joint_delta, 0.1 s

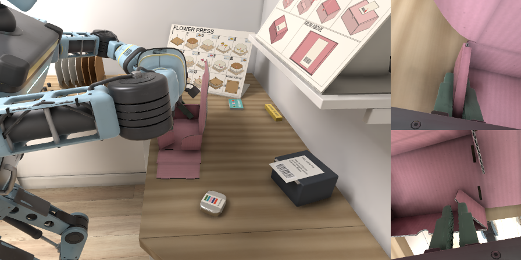R joints 123 5 -97 89 92 -75 95, 480 79 80, 7 15 -99, -19 -97 -16, 9. L joints 103 56 -91 115 41 -58 61, 576 238 23, 63 -13 -77, -20 -98 0, 9. Torso joints 383. Base. Camera 401 -663 517, 18 83 -53, 98 -21 2

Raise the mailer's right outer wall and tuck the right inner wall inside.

R532557485548504478493504 L474501494492449527522491
